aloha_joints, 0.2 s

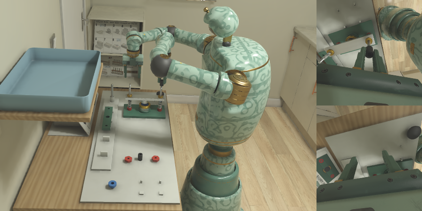R joints 91 54 -81 103 -131 116 99, 480 -285 142, 0 0 -100, -100 0 0, 64. L joints 108 -6 -88 96 136 -108 17, 329 -111 201, 0 0 -100, -87 50 0, 19. Torso joints 346. Base. Camera 474 1469 964, -7 -86 -50, -100 5 7
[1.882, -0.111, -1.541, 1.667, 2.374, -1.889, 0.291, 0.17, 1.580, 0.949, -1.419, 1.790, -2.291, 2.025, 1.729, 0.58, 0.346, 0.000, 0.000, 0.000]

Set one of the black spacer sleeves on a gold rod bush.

[1.845, -0.112, -1.563, 1.677, 2.324, -1.868, 0.287, 0.09, 1.581, 0.948, -1.419, 1.789, -2.291, 2.025, 1.729, 0.58, 0.346, 0.000, 0.000, 0.000]
